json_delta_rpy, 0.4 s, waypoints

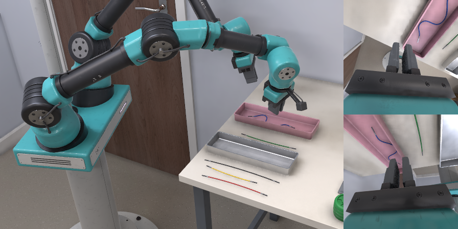R 763 -41 924, -12 24 -96, -55 -82 -13, 10. L 664 151 923, 27 -3 -96, 1 -100 3, 10. Camera 840 -1431 1818, -25 80 -54, 97 24 -10

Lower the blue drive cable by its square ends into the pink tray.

{"done": true}
